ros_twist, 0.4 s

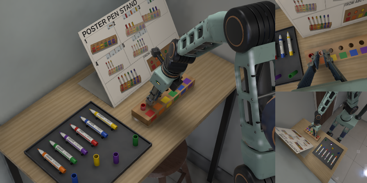R 508 -182 72, 35 0 -94, 0 -100 0, 17. Camera -75 555 1067, 46 -52 -72, -75 -67 0

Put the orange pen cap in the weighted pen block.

twist: {linear: {x: 0.000, y: 0.000, z: 0.000}, angular: {x: 0.00, y: -0.01, z: 0.00}}
gripper: {position: 0.028}
